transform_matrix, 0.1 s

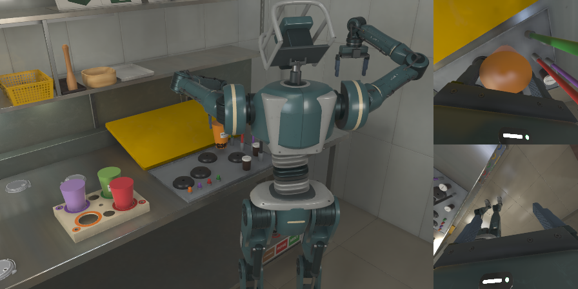R 401 -338 434, 0 0 -100, 0 -100 0, 110. L 540 233 147, 0 -1 -100, -6 -100 1, 90. Base. Camera -1262 325 902, 90 -3 -43, -5 -100 -2
right matrix: 1.000 0.000 -0.001 0.401 0.000 -1.000 0.001 -0.338 -0.001 -0.001 -1.000 0.434; gripper: 0.110
left matrix: 0.998 -0.060 0.003 0.540 -0.060 -0.998 -0.011 0.233 0.003 0.011 -1.000 0.147; gripper: 0.090
base: 0.000 0.000 0.000

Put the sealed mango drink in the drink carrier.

right matrix: 1.000 0.000 0.000 0.401 0.000 -1.000 0.001 -0.338 0.000 -0.001 -1.000 0.434
left matrix: 0.999 -0.051 0.001 0.523 -0.051 -0.999 -0.010 0.264 0.002 0.010 -1.000 0.179; gripper: 0.085
